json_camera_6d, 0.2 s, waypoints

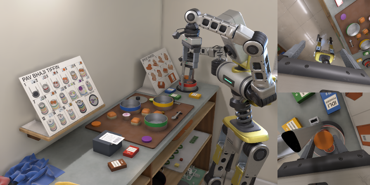R 371 -128 2424, -11 95 28, -69 -28 67, 57. L 237 -142 1436, 0 92 38, -25 -37 89, 110. Base. Camera 928, 0 -92 -38
{"right": {"position": [0.371, -0.128, 2.424], "rotation": [-0.715, 0.118, -0.689, -0.690, -0.279, 0.668], "gripper": 0.057}, "left": {"position": [0.237, -0.142, 1.436], "rotation": [-0.969, 0.096, -0.228, -0.247, -0.372, 0.895], "gripper": 0.110}, "base": [0.000, 0.000, 0.000]}

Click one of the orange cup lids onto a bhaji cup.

{"right": {"position": [0.370, -0.104, 2.434], "rotation": [-0.715, 0.117, -0.689, -0.690, -0.280, 0.668], "gripper": 0.047}, "left": {"position": [0.237, -0.142, 1.436], "rotation": [-0.969, 0.096, -0.228, -0.247, -0.372, 0.895], "gripper": 0.110}, "base": [0.000, 0.000, 0.000]}
